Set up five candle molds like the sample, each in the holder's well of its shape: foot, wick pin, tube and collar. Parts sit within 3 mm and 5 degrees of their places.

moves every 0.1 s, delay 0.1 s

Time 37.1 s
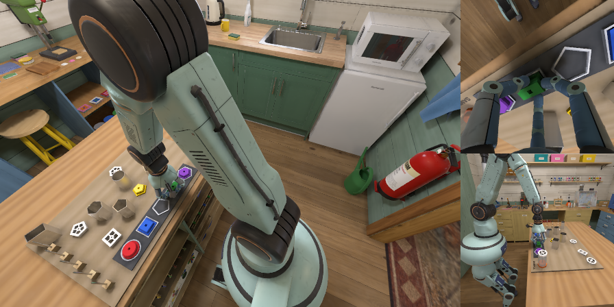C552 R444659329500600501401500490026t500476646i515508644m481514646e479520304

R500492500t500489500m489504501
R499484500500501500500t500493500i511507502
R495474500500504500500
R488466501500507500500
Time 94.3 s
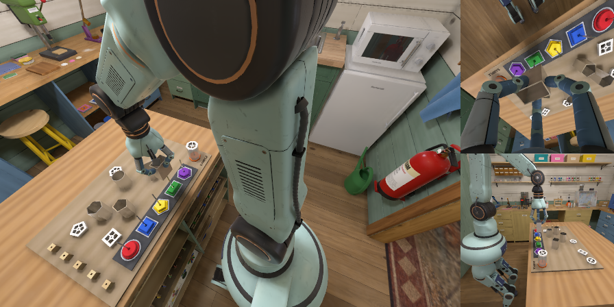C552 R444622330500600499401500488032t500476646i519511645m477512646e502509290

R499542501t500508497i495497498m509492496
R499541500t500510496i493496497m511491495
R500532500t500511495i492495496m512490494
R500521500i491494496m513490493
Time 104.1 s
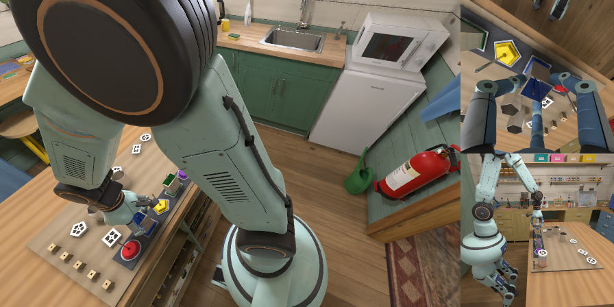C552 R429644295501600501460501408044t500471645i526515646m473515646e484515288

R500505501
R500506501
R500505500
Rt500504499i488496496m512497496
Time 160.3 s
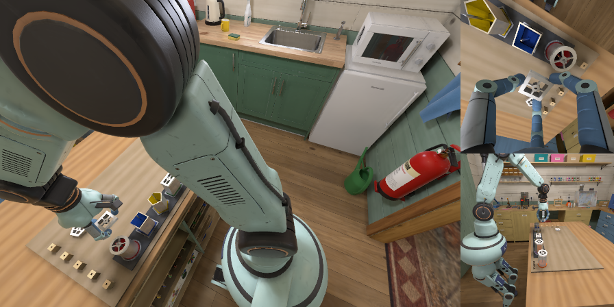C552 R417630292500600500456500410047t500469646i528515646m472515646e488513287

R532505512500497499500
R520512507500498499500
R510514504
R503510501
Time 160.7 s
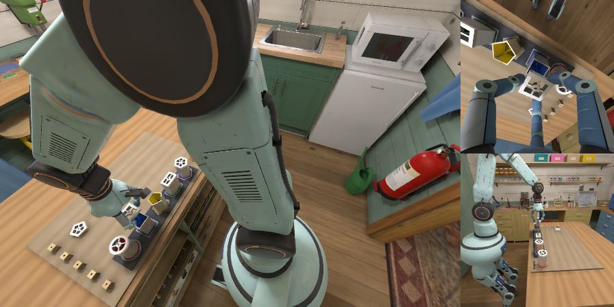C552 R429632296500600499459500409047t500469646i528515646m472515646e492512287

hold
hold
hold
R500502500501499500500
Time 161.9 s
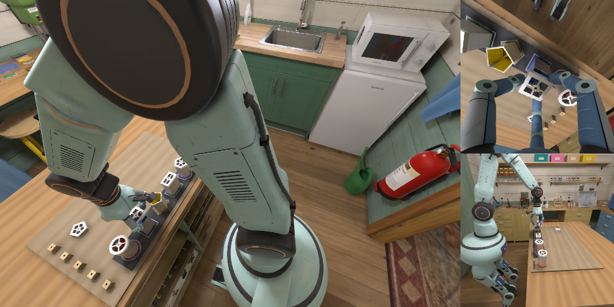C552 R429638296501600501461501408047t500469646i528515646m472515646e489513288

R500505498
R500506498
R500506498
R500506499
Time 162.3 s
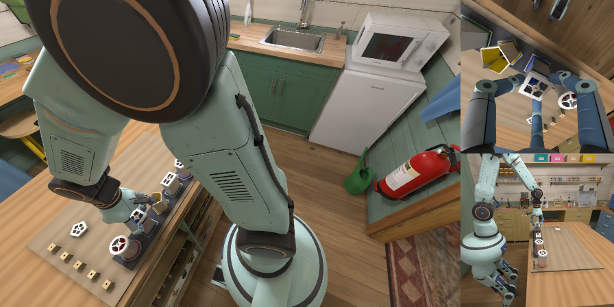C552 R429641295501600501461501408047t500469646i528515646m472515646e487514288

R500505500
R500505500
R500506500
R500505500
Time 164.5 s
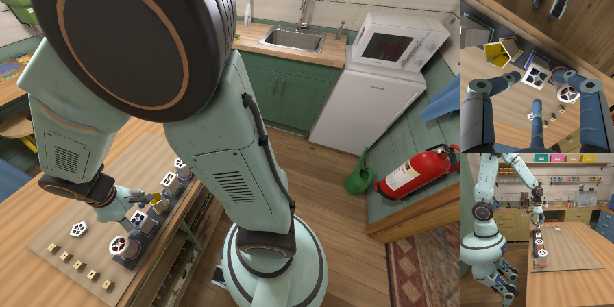C552 R426635295500600501459501409062t500461646i534519646m466519646e489513287

R458486498500507500500
R451495498500508500500
R449502498499508500500
R451508499499508501500
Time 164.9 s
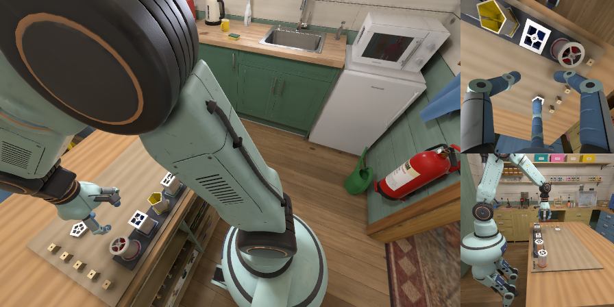C552 R405631294501600501448501415062t500461646i534519646m466519646e476519288

R453512499500508501500
R454516498500508501500
R454520498500508501500
R457526499500508501500
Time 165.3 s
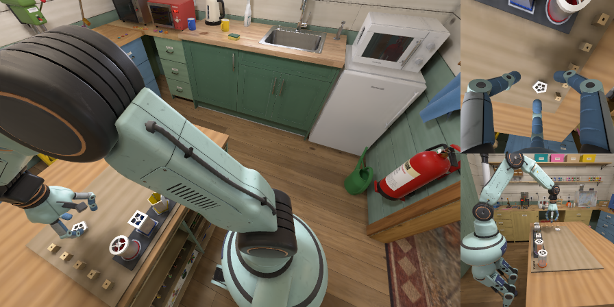C552 R385637293501600501438501422062t500461646i534519646m466519646e459531288

R461530499500508501500
R469534499500508501500
R478534500500507501500
R487528500500505501500
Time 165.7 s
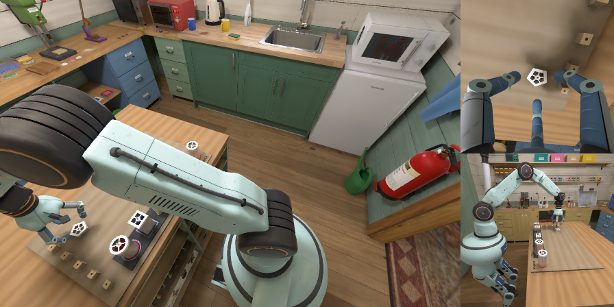C552 R372650293502600500430501429062t500461646i534519646m466519646e448542288

R495520500
R499510500
hold
hold
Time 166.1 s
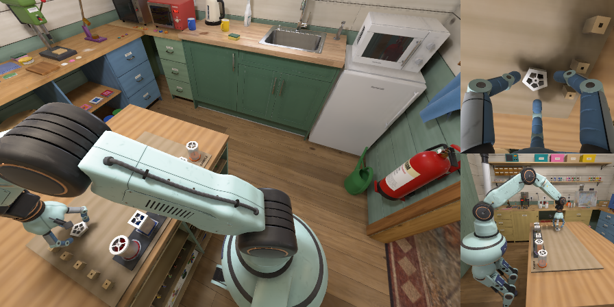C552 R369657293501600500428501431062t500461646i534519646m466519646e443549288

hold
R500508501t500504500i496498500m504498500
R500515502500501500500
R500516502i496498500m504498500
R500511500t500504500i496498500m504498500
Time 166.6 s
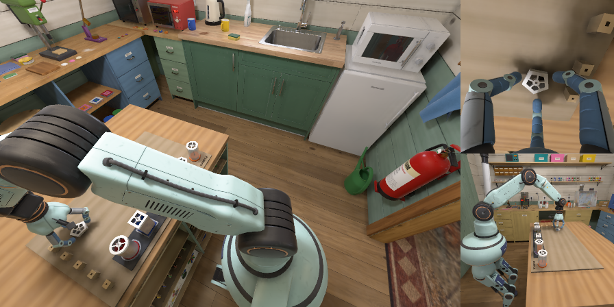C552 R369661293501600500427501431055t500464646i531518646m469518646e442551288

R500505500i496498500m504498500
Rt500504500i496498500m504498500
R500500500t500504500i496498500m503498500
Ri496498500m503498500
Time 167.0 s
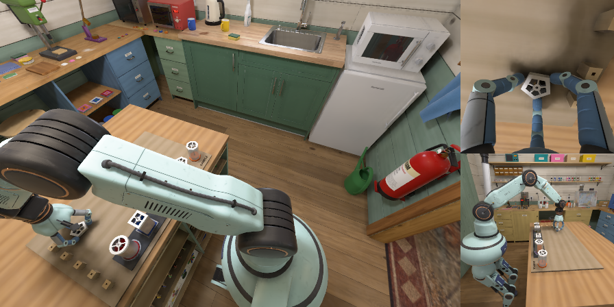C552 R369663293501600500427501432046t500468646i527516646m474516646e441552289

Rt500501500i496498500m503498500
Rt500501500i498498499m502498499
Rt500505499i494496498m506496498
R500499500t500509497i490494496m510494496
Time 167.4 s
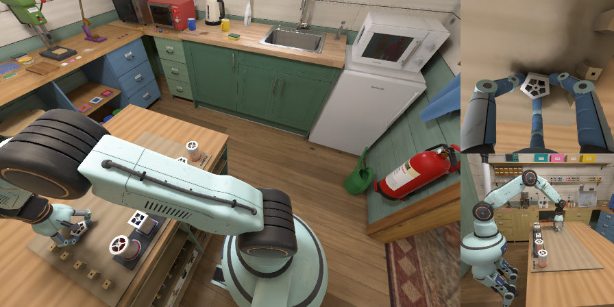C552 R369663293501600500427501432043t500469646i525514646m475514646e441552288

R500493500
R501485500500501500500
R505474501500503500500
R510464503500506500500
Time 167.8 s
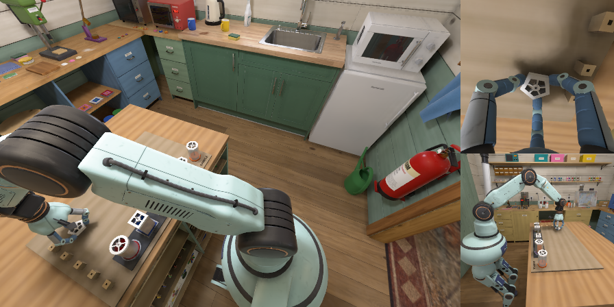C552 R370658293501600500426501432041t500470646i524515646m476514646e442550288

R518460506500508500500
R525460508500508500500
R532464510500509500500
R537470512499509499500
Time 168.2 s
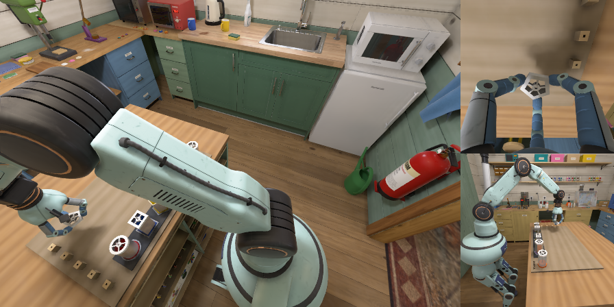C552 R379641296500600500419500441041t500470646i524515646m476514646e452537289

R540475513499508499500
R543479514500509499500i491493497
R544483514500509499500
R545487515500509499500
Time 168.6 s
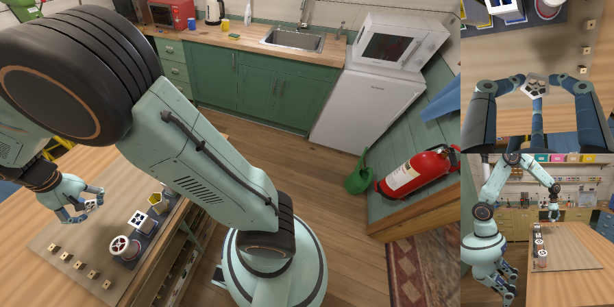C552 R399630302500600500411500454041t500470646i524514646m476514646e472522291

R547491515500509499500
R547494515500508499500
R548497516500508499500
R547501516500509499500
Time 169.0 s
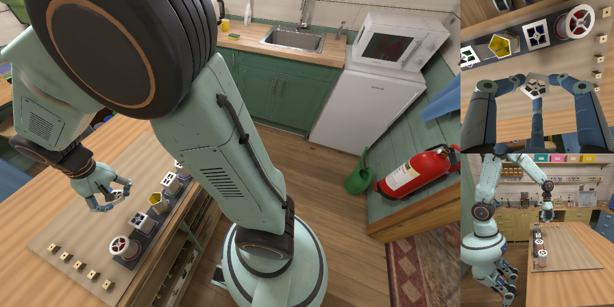C552 R420627309500600499406500466041t500470646i524514646m476514646e488514291

R542507514500508499500
R536512512501507499500
R525515508501505500500
R512513504500502500500
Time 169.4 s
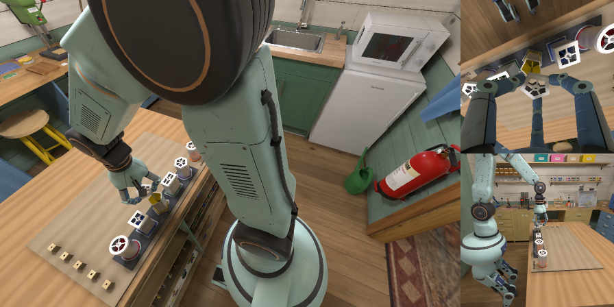C552 R434631314500600500403500476041t500470646i524514646m476514646e495511290

R504508501i492493496m508494497
hold
hold
hold
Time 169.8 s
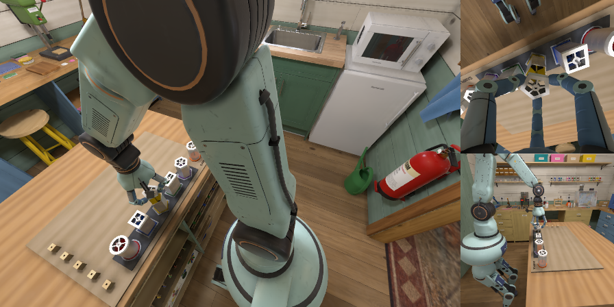C552 R436634314500600500403500476041t500470646i524514646m476514646e495511291

R499501500
R498503500500500499500
R498504500
R499505500
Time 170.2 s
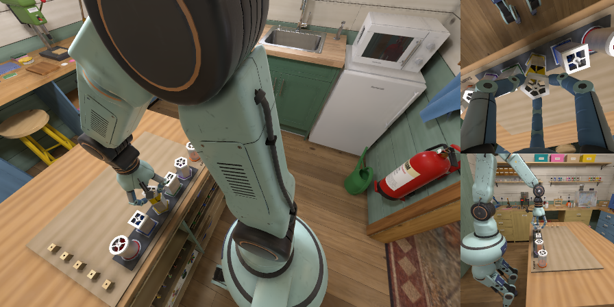C552 R436635314501600500403501476041t500470646i524514646m476514646e493512291

R500506499
R501506499
R501505500
R501505500
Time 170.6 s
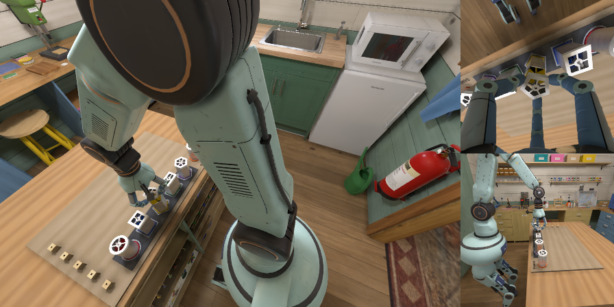C552 R436637314501600500403501476041t500470646i524514646m476514646e492512292

R501506499
R501506499
R501505499
R501505499
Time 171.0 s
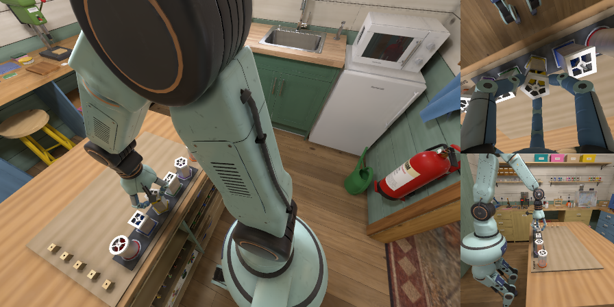C552 R436640314501600500403501476041t500470646i524514646m476514646e491513292

R501505499m508493497
R501506500
R500506500
R500506499
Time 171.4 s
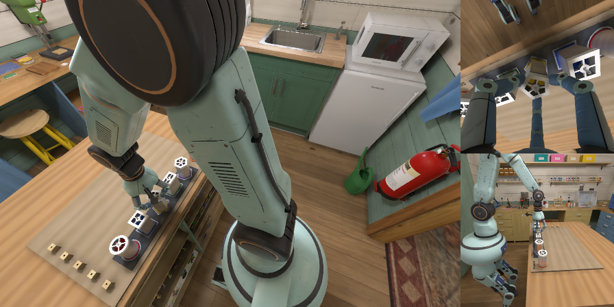C552 R437642314501600500403501476041t500470646i524514646m476514646e489513293

R500504499
hold
R500500500
hold
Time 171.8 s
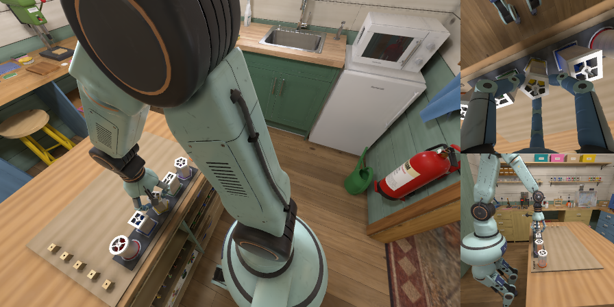C552 R437643313501600500403501476041t500470646i524514646m475513646e488514293

Ri493492497
hold
hold
hold
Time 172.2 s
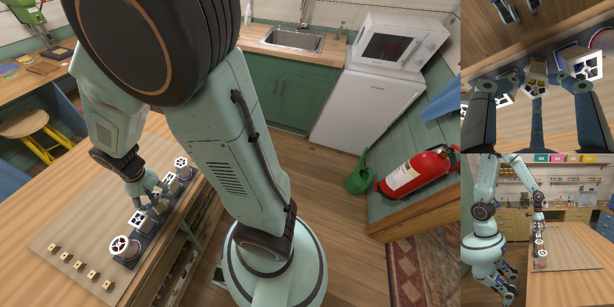C552 R437643313501600500403501476041t500469646i525513646m476513646e488514293

R500500500t500506498i494495498m505496498
Rt500502500i498499500m501499500
R500499500t500499500i501501500m499501500
R500497500t500497500i503502500m497502500
R500492500t500495500i506503500m494503500
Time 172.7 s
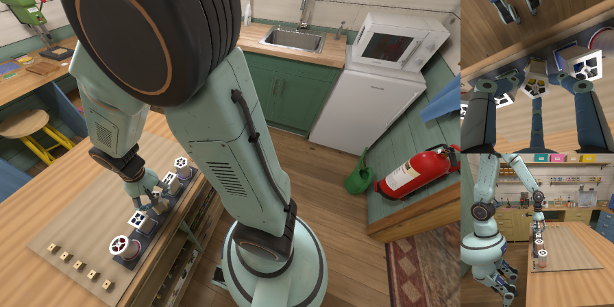C552 R437642313501600500403501476044t500468646i526514647m475514646e489514293

R500484500t500491500i509505500m491505500
R500472500t500495500i507504500m493504500
R501461500i504503500
R506456498
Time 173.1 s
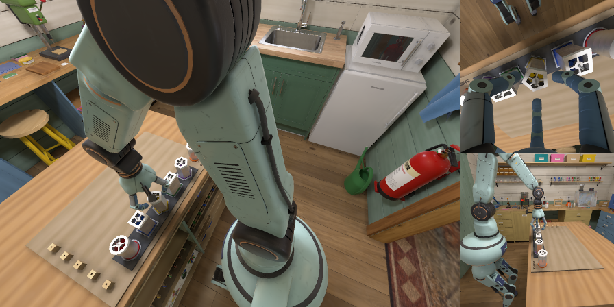C552 R437633313501600500403501476061t500460646i534518647m467519646e497511290

R510454495i500501500
R519456491
R526463489
R528472488
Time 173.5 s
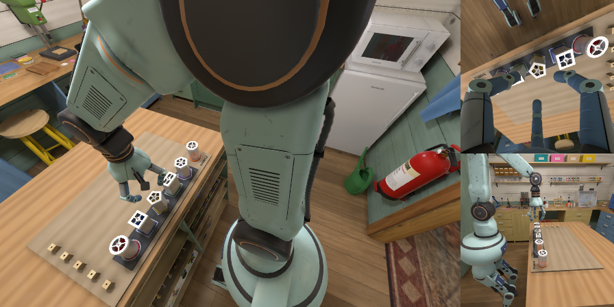C552 R441616311501600500403501476062t500461646i534519647m466519646e510508284

R526484489
R518496492
R509505496
R503506499
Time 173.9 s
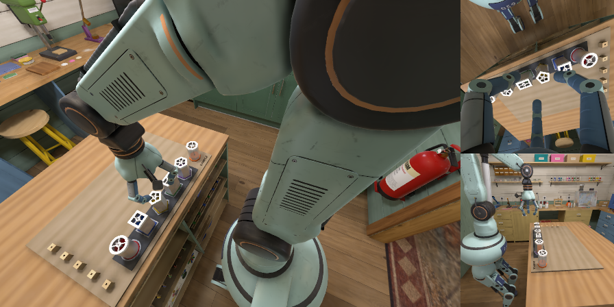C552 R452608307501600500403500476062t500461646i534520647m466519646e524507279

hold
hold
hold
hold
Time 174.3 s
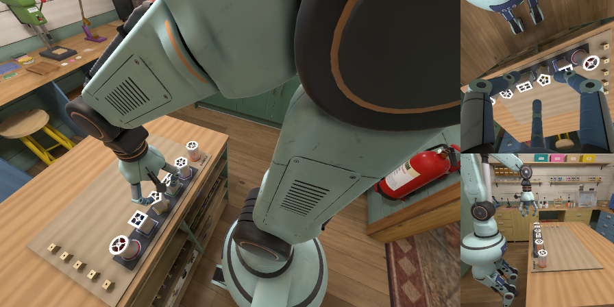C552 R453610307501600500403501476062t500461646i534520647m466519646e524507279

hold
hold
hold
hold
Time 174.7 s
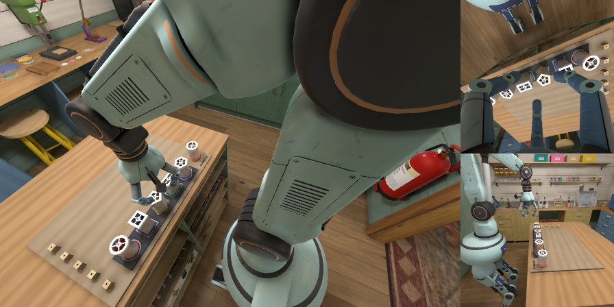C552 R453610307501600500403501476062t500461646i534520647m466519646e524507279

hold
hold
hold
hold
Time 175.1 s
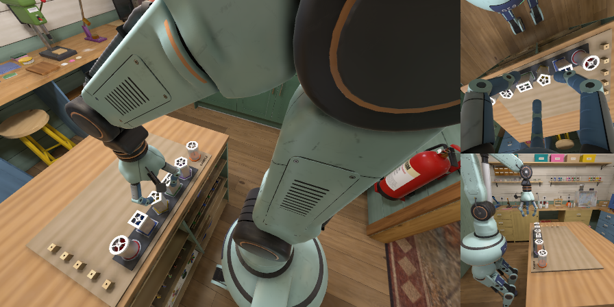C552 R453610307501600500403501476062t500461646i534520647m466519646e524507279

done
